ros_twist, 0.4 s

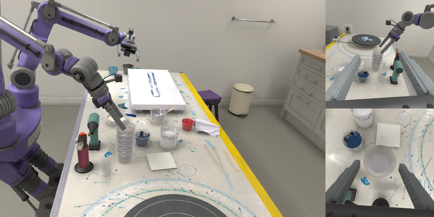R 431 -302 189, 52 5 -85, 10 -99 0, 80. L 470 57 340, -3 -99 -12, -97 0 24, 80. Camera 413 -1167 682, 18 88 -45, 98 -16 9

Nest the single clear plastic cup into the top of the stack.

right_twist: {linear: {x: -0.070, y: -0.009, z: 0.124}, angular: {x: 0.00, y: 0.00, z: 0.00}}
right_gripper: {position: 0.080}
left_twist: {linear: {x: 0.000, y: 0.000, z: 0.000}, angular: {x: 0.00, y: 0.00, z: 0.00}}
left_gripper: {position: 0.080}
